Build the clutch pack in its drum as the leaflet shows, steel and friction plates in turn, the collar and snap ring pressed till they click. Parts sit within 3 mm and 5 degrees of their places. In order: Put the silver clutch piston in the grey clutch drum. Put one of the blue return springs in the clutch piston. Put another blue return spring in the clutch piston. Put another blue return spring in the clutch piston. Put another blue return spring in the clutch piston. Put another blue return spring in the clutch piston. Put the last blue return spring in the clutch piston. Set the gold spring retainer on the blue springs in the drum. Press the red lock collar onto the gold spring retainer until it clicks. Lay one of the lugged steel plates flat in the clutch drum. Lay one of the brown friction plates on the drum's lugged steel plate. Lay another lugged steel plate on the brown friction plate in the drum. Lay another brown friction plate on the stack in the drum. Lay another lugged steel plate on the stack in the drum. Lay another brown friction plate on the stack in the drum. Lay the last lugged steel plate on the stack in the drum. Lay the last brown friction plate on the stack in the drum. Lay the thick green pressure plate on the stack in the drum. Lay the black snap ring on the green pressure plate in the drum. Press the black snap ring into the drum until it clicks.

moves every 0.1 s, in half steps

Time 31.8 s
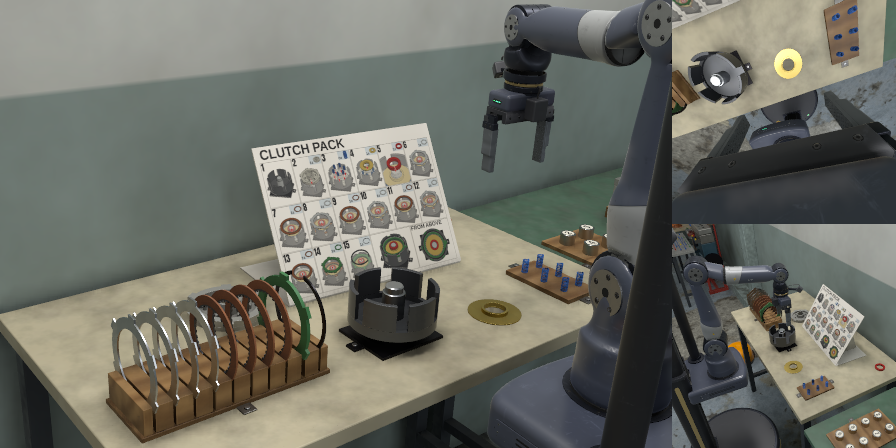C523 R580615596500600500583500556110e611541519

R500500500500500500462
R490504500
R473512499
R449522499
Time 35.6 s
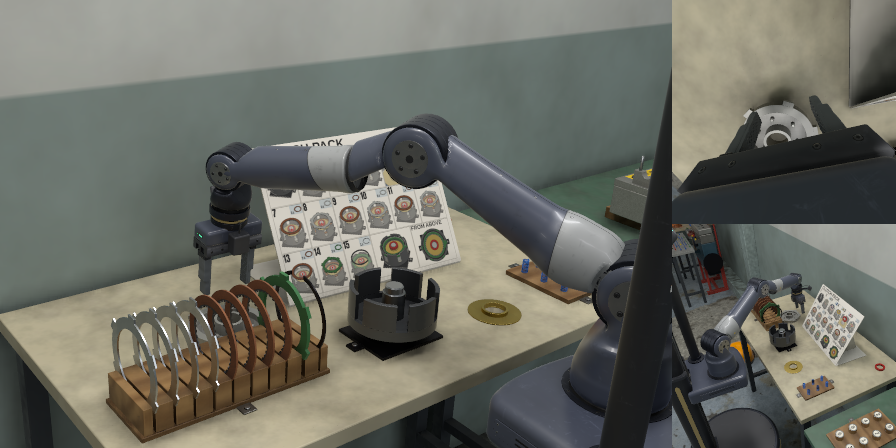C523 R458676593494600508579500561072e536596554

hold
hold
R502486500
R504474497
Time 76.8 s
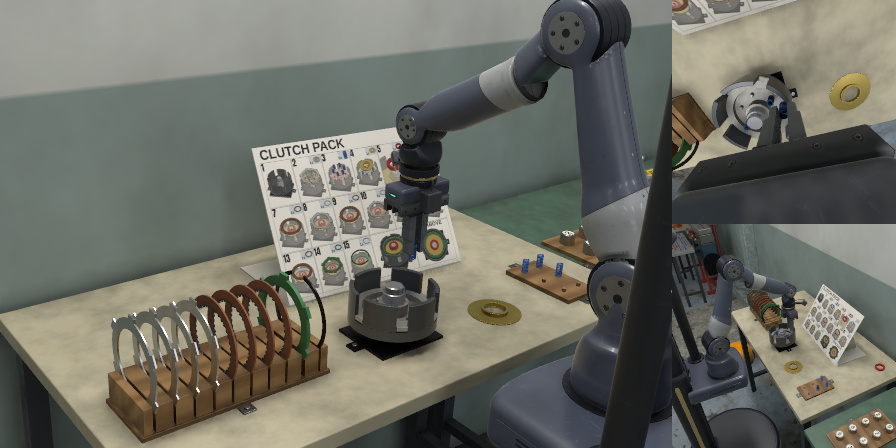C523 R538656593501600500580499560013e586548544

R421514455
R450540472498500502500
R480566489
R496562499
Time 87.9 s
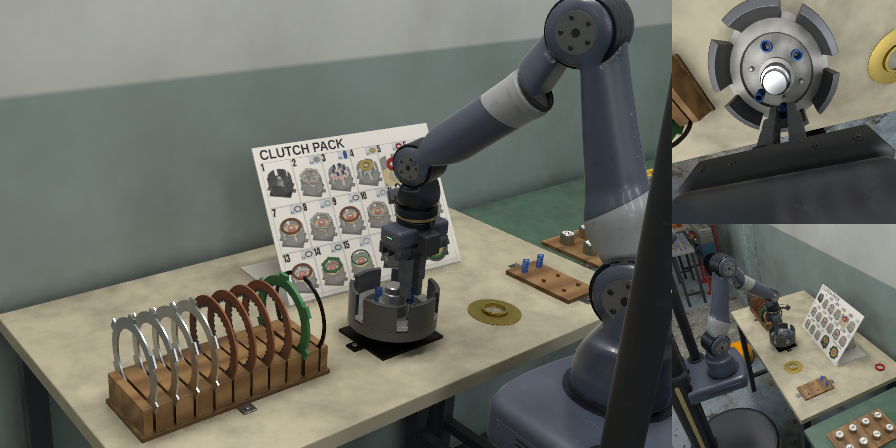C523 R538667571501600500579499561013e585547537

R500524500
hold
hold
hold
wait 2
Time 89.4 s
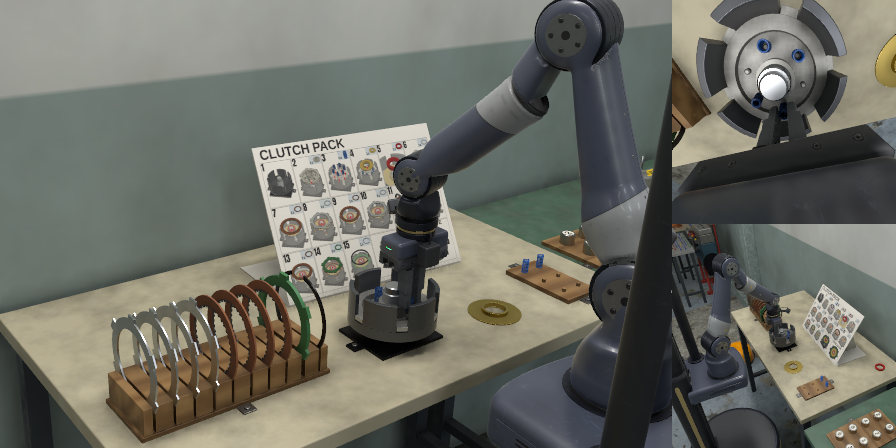C523 R538670571500600500579500561013e584548539

R502504500
R502508500
R502510502
R502510502
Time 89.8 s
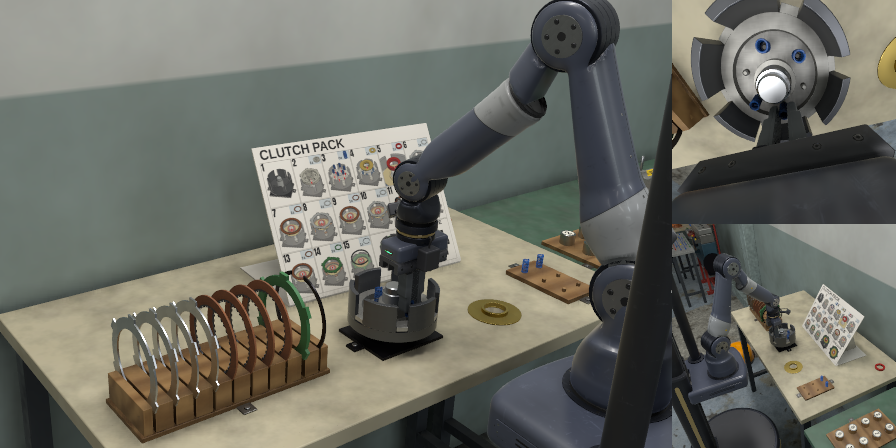C523 R539672571500600500579500561013e583548539

R502508500
R502508500
R500506500
hold
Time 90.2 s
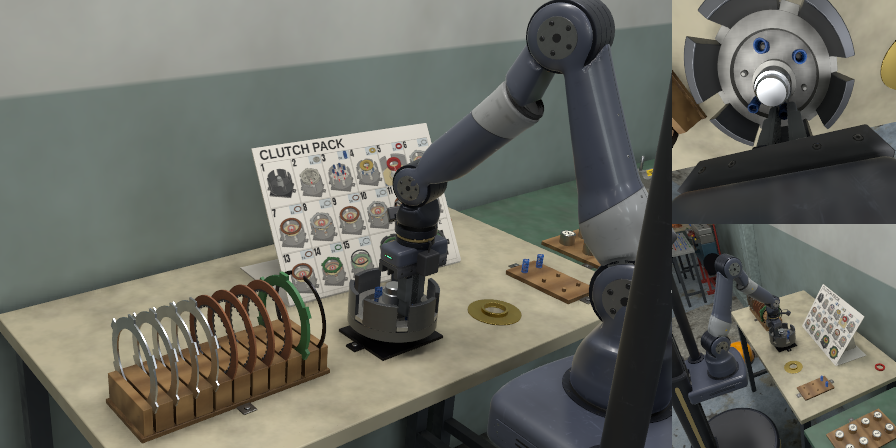C523 R538674571500600500579500561013e581549540

R502500500
hold
hold
R500500500500500500510
R500500500500500500508
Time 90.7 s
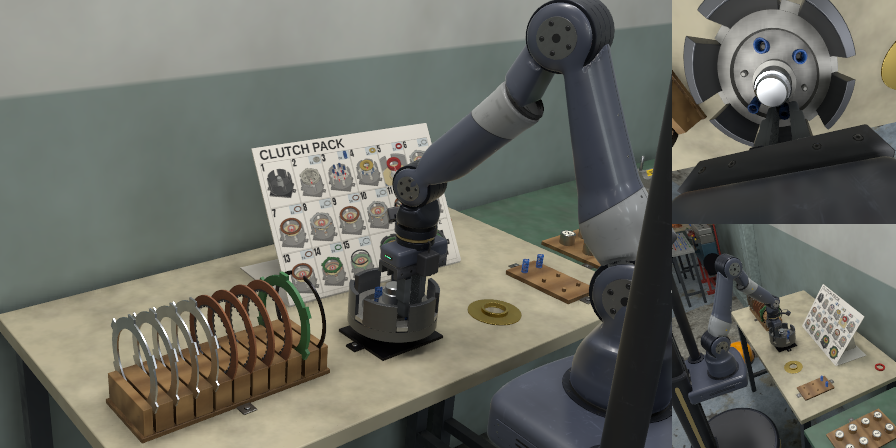C523 R538674571500600500579500561022e581549540

R502498500
hold
hold
hold
R502482500500500500505
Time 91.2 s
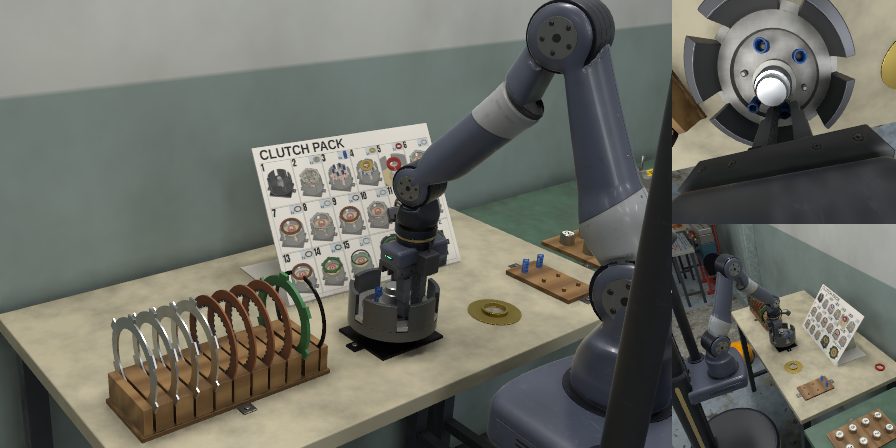C523 R539673571500600500579500561021e581549540

R502462502
R510440512500498502500
R525432526500492500500
R547452549500480500500
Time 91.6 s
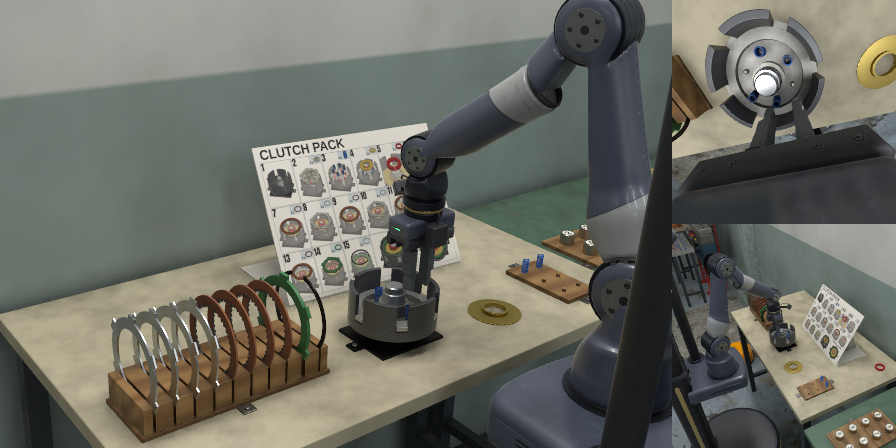C523 R542661575500600500576500565026e589545536

R563482568500470500500
R573500579500468498500
R575504582500468498500
R573508581500470500500
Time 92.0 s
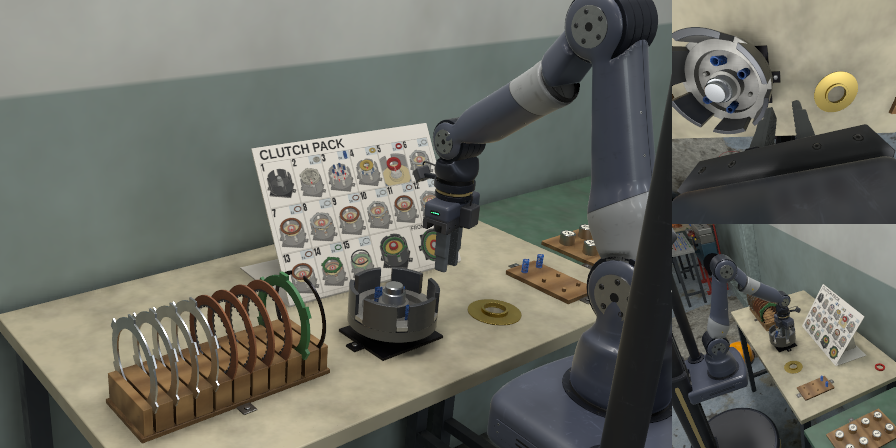C523 R557661591500600499559501581026e594545540

R573510581502468500500
R573514579502466498500
R573516579502464498500
R573518579502464500500
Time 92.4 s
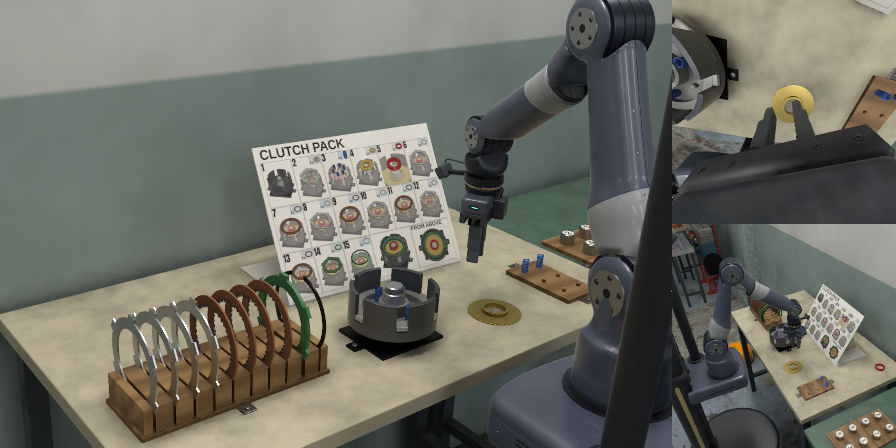C523 R572663608500600500537500593026e597548550

R573520583502464500500
R576520584500466498500
R575520582500466498500
R575520580502466500500
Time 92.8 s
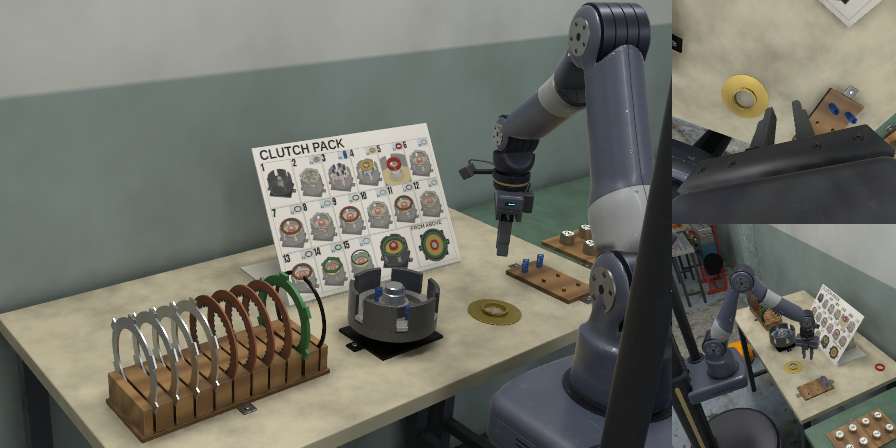C523 R589668626500600499512501599026e602553563

R573520579502466500500
R566522574502470500500
R558522563502474498500
R540522544502482498500
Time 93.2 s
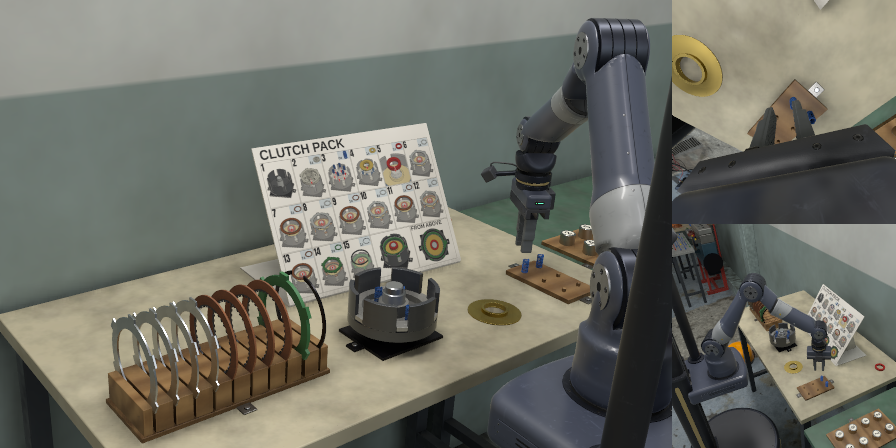C523 R602672641500600500490500600026e607560574

R525524528500490500500
R513516514
hold
R500498498502500500500
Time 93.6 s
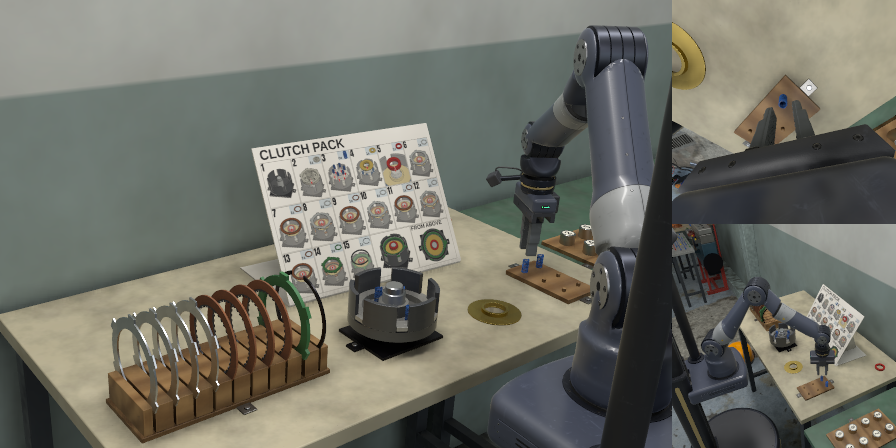C523 R604675644500600499487501599026e609564579

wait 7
R500498498
hold
hold
R500500498
hold
hold
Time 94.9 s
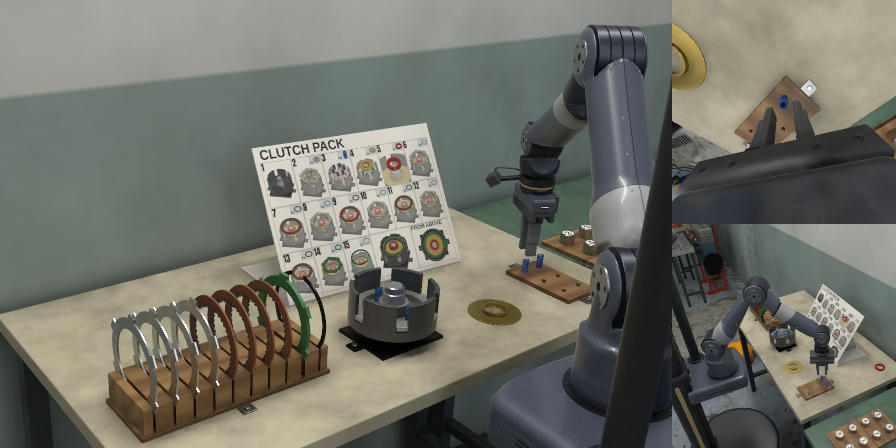C523 R604675644500600500487500599026e609564578

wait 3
R502506498
R500516498
R500526498
R500528498
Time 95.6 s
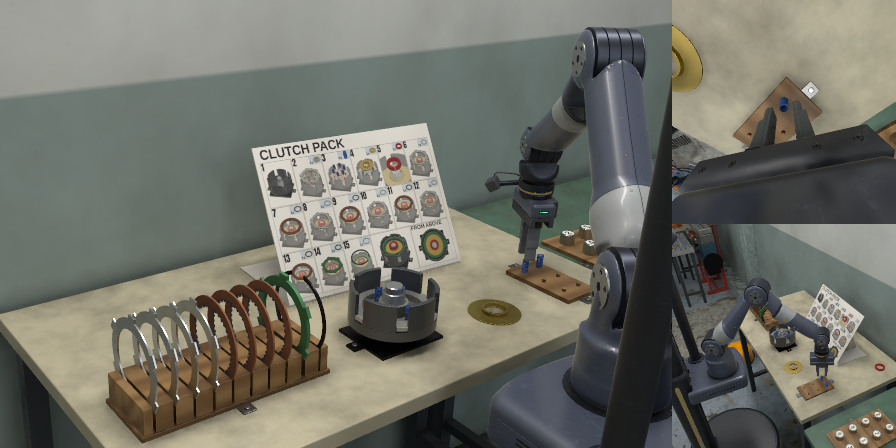C523 R604679644500600500487500599026e608565580

R502524498
R502518498
R500510500
hold
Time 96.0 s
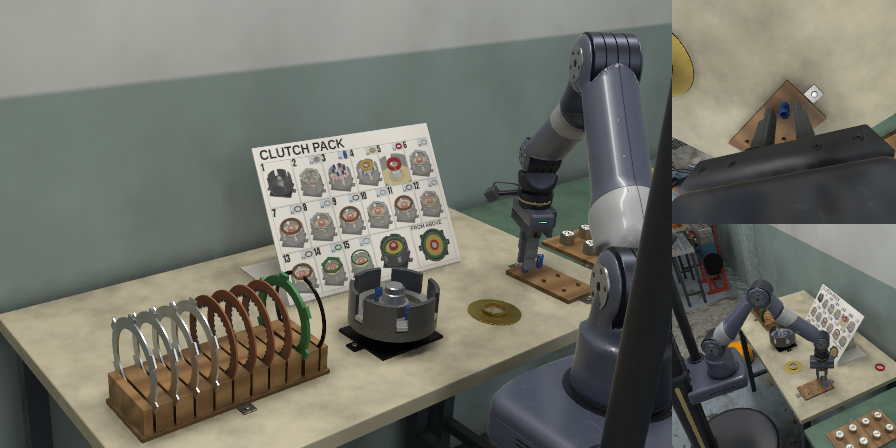C523 R604683643500600500487500599026e608567582

hold
R502498498
R502498498500500500474
hold
hold
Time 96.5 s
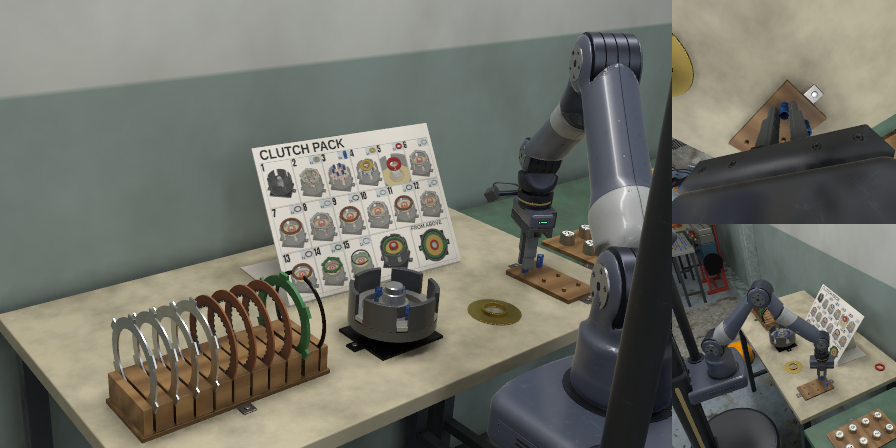C523 R604683643500600500487500599014e608567582

hold
hold
hold
R497482496
R490466492
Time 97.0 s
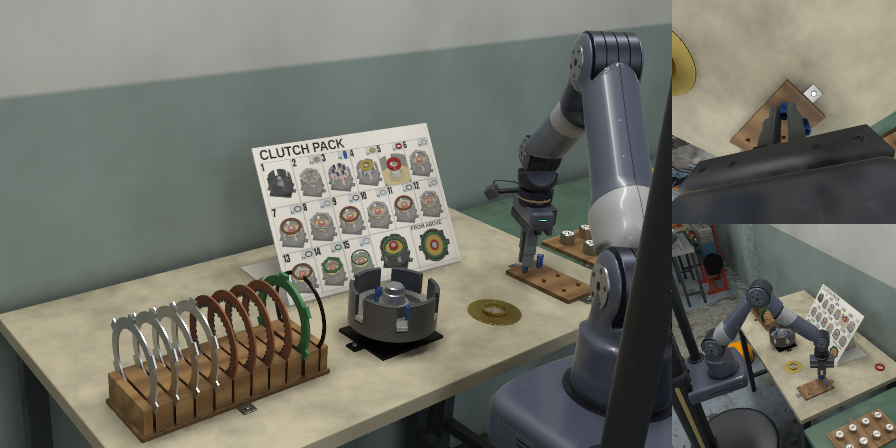C523 R604681643500600500487500599012e608566581

R467458471
R440458449
R426460436
R421462433
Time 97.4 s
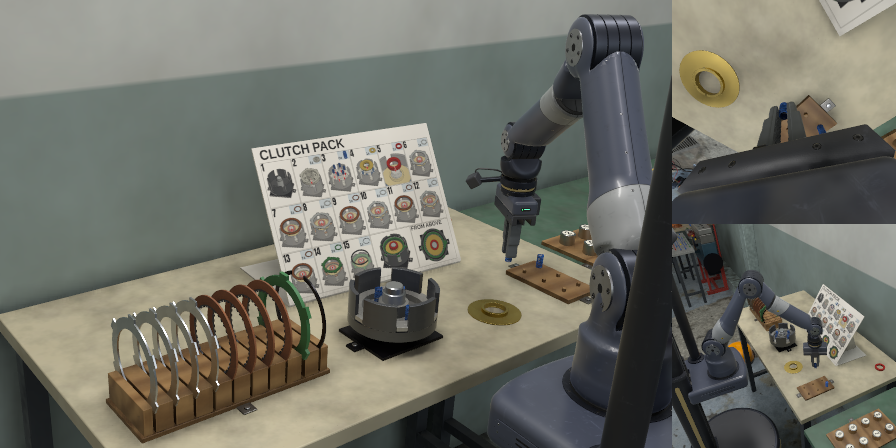C523 R591672633500600500487500599012e603559572

R419464433
R419464433
R419464433
R419464433
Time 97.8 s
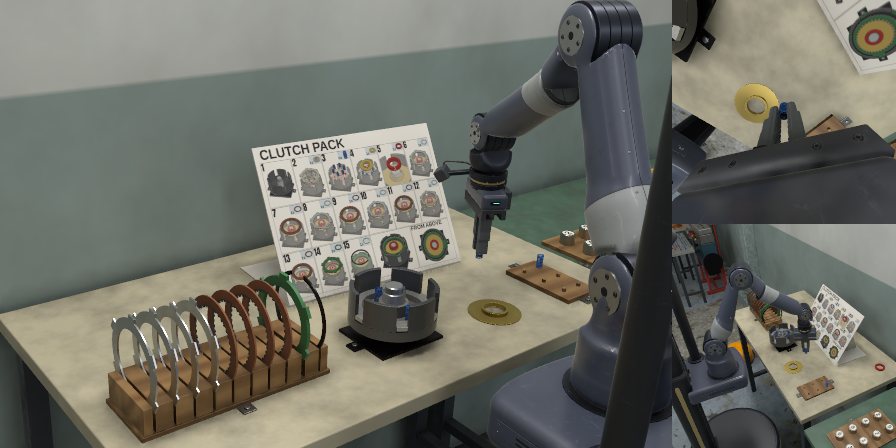C523 R573664618500600500487500599012e597552560

R420464435
R419466433
R417470431
R417476431
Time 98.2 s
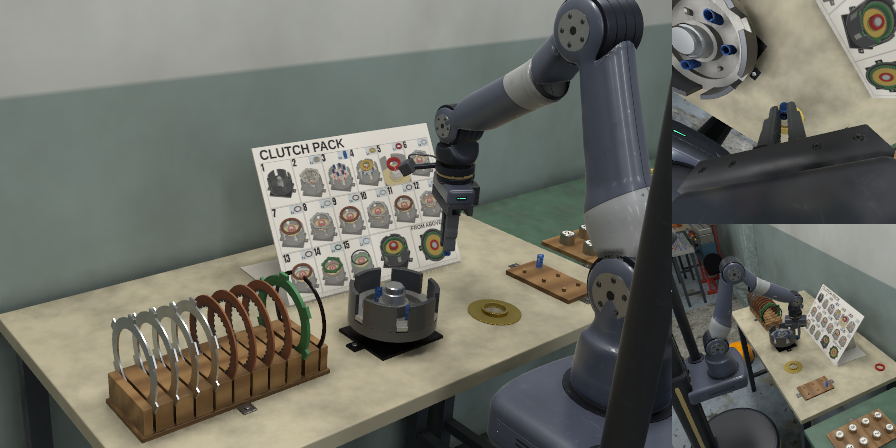C523 R555658604500600500487500599012e593548549

R417482431
R415488430
R415494430
R417498429
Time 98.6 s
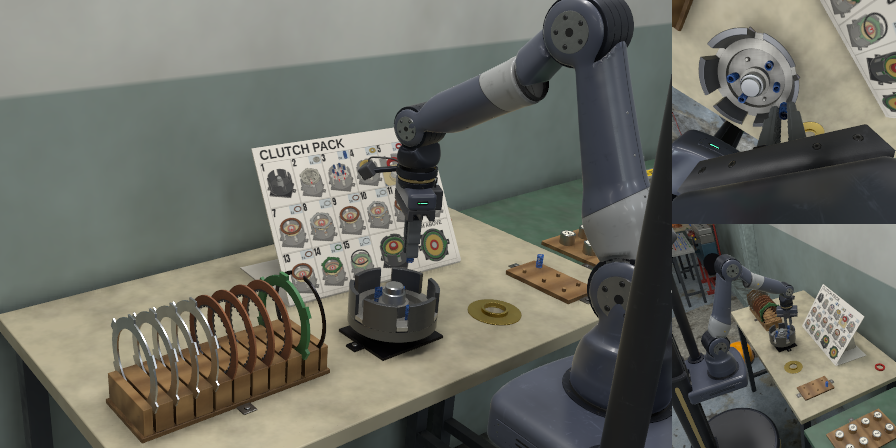C523 R537656589501600500487500599012e588548543

R417502431
R422510436
R448540456
R474566478
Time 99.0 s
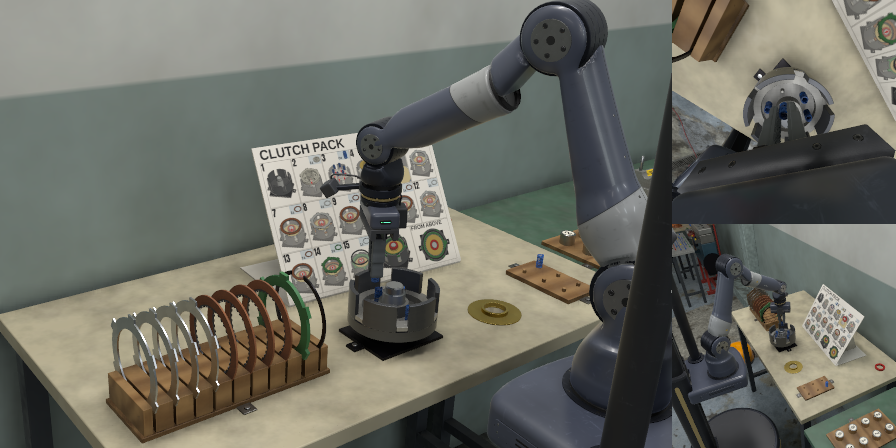C523 R523662577501600500487500599012e579550540

R493564495
R500544500
R502522500
hold
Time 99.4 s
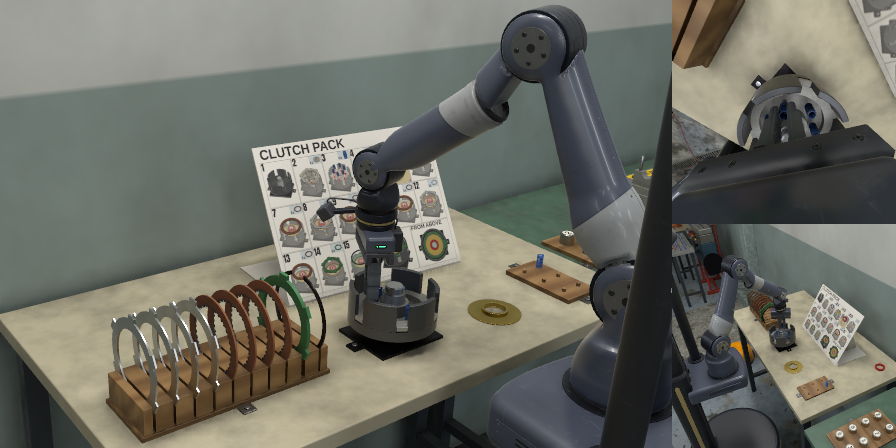C523 R522670577500600500487500599012e574553544

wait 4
R504498501
hold
hold
hold
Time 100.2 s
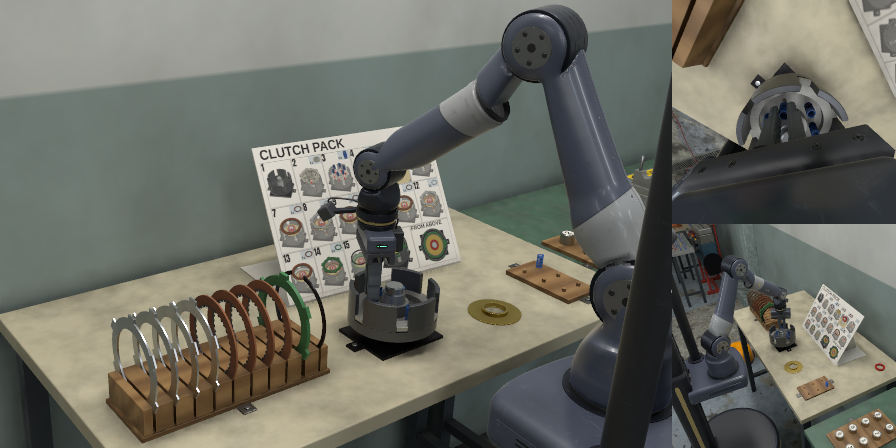C523 R523670577500600500487500599012e574553544

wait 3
R502500502
R502502502
R500504500
R500508500
R502510500
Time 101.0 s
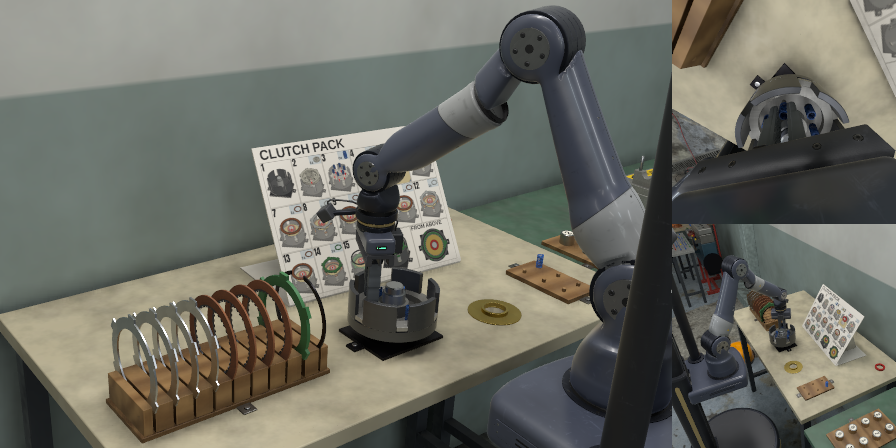C523 R523671577500600500487500599012e573554544

R502510500
R502508500
R502510500
R502508500
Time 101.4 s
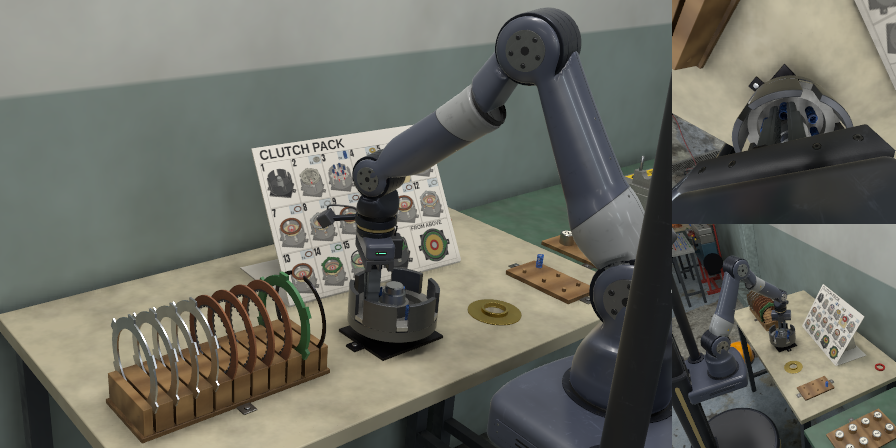C523 R523673577500600500487500599012e572555545

hold
hold
hold
R502498500500500500510
R502498500500500500509
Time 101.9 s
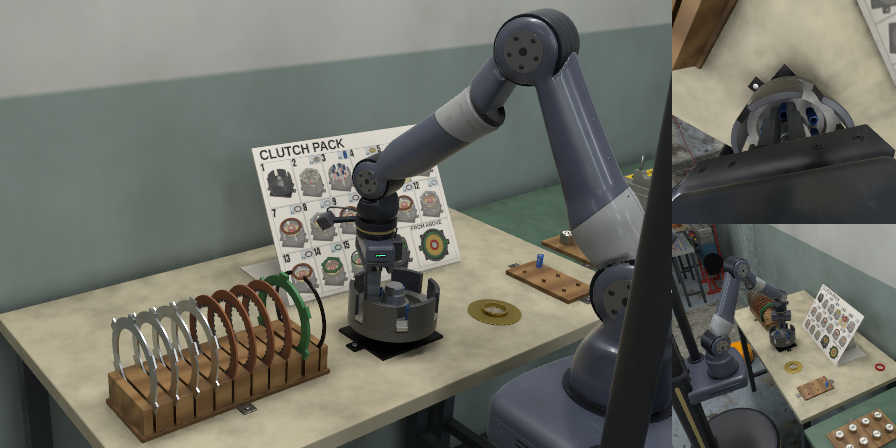C523 R523674577500600500487500599016e572555545

hold
hold
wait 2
R502482500500500500505
R504462501
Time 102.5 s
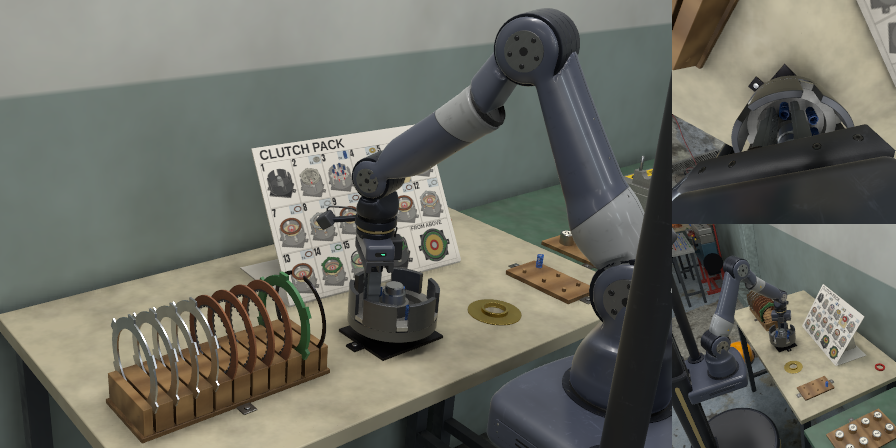C523 R523673577500600500487500599023e572554545

R516438511
R533430527
R559450547
R580482561
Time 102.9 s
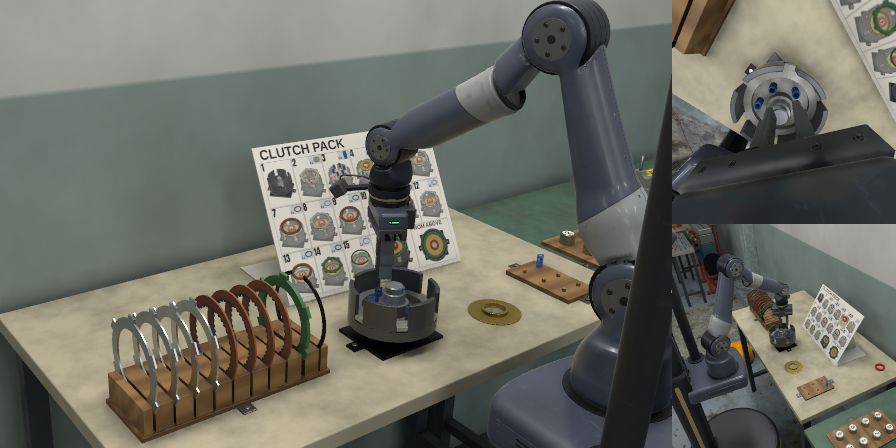C523 R529660583500600500487500599026e581549542

R589498570
R590502572502500500500
R590504572
R589506570
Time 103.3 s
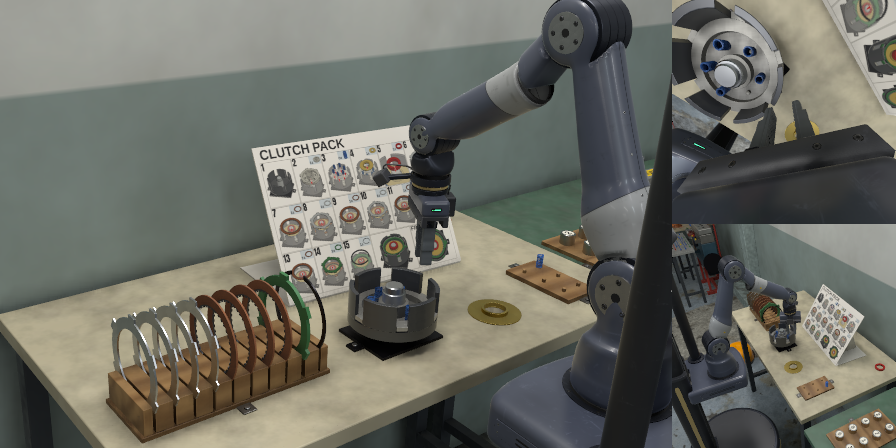C523 R548661598500600500487500599026e589549547

R589510570
R590512572
R590514572
R587516570
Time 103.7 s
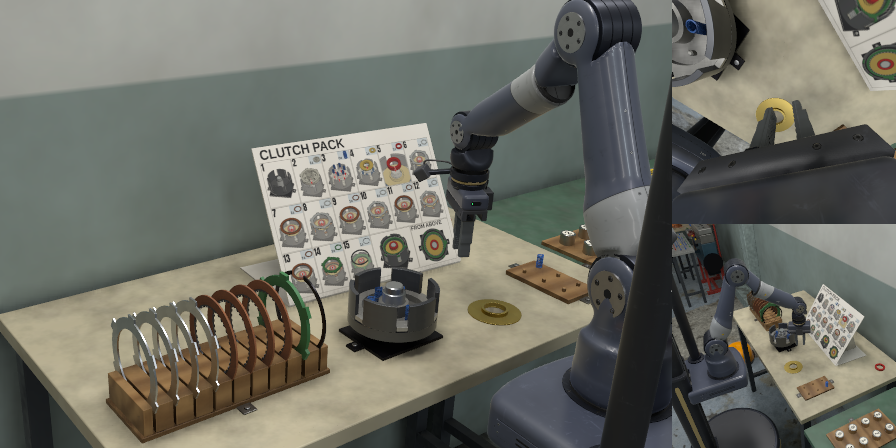C523 R567663613500600500487500599026e595550555

R587516568
R587516568
R587518570
R585518570
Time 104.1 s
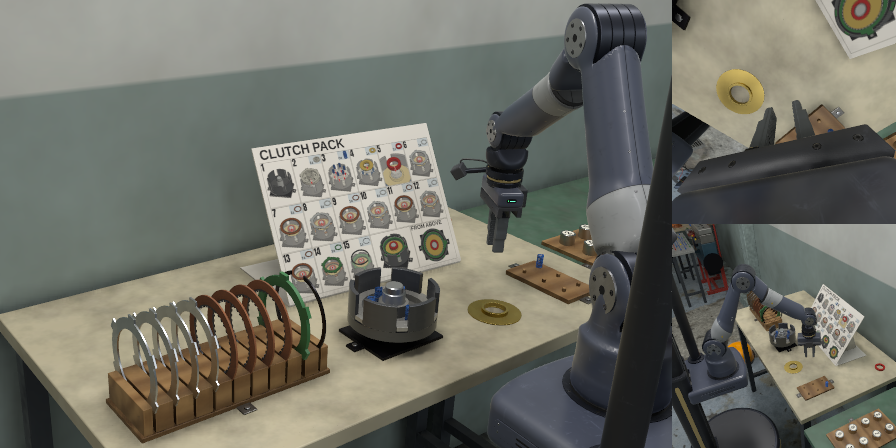C523 R586667628499600500487500599026e601554565

R587516570
R587516568
R585520566
R578522562
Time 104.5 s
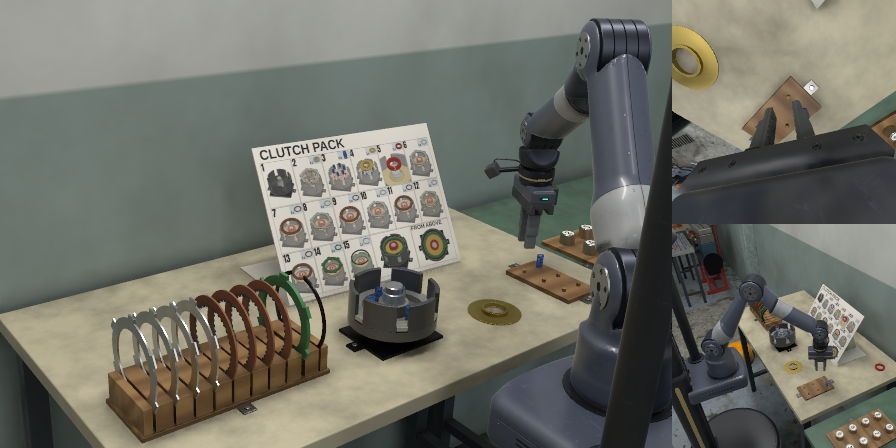C523 R605671643499600500487500599026e609562576

R557522545
R535522526
R514514510
hold
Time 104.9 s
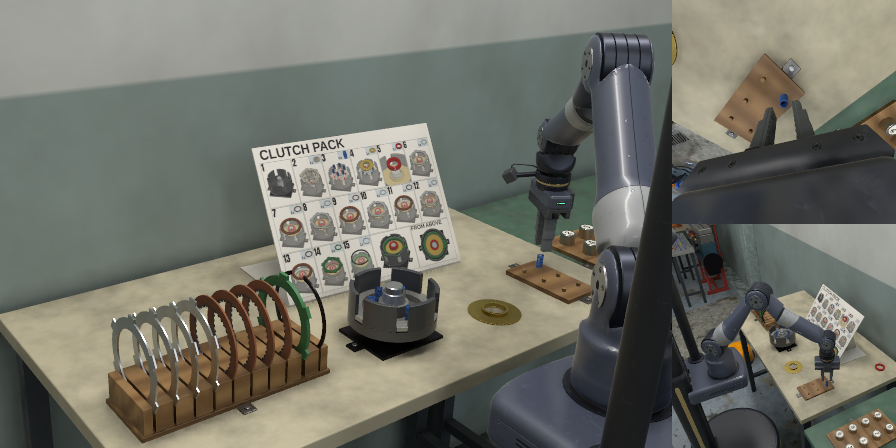C523 R613675650500600500487500599026e613567582

R500498498
hold
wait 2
R498498498
hold
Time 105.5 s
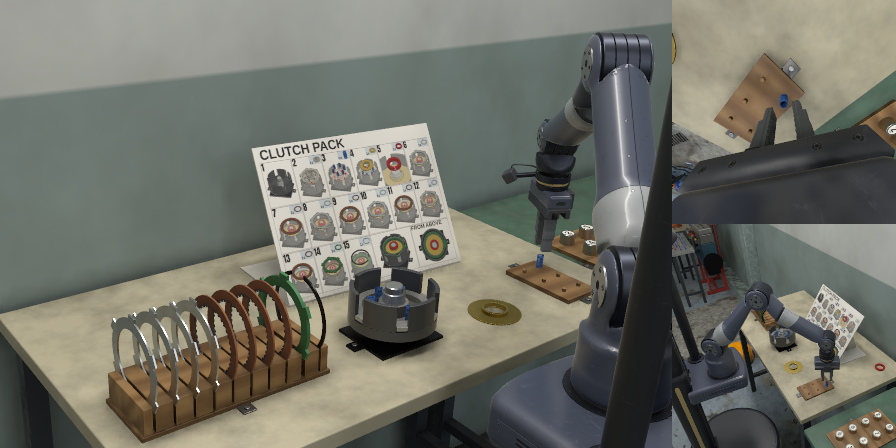C523 R613675650500600500487500599026e613567582

hold
hold
R498508498
R498516498
R498524498
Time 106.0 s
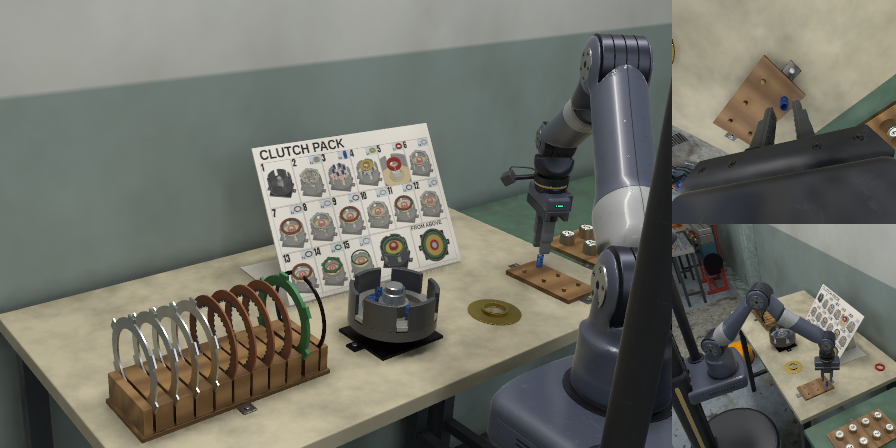C523 R613677650500600500487500599026e613568583

R498528498
R500526498
R500520498
R502510498
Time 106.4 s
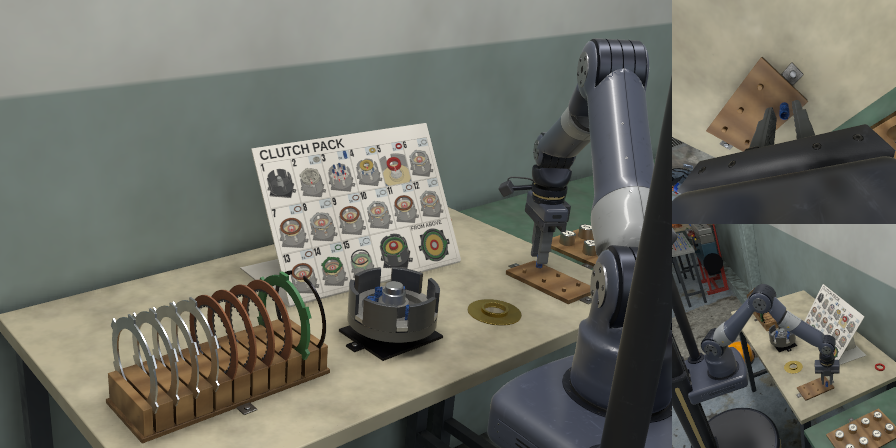C523 R612683650500600500487500599026e613570585

hold
hold
hold
R500498500500500500474
hold
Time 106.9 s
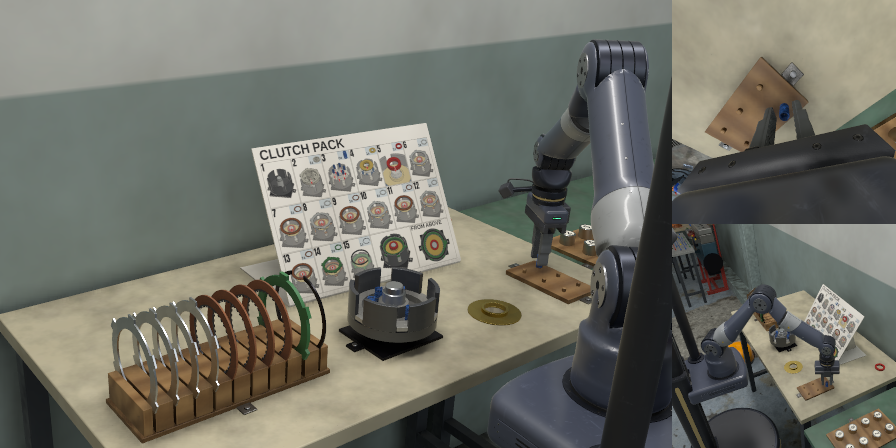C523 R612683650500600500487500599022e613570585

hold
hold
hold
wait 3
R499484496
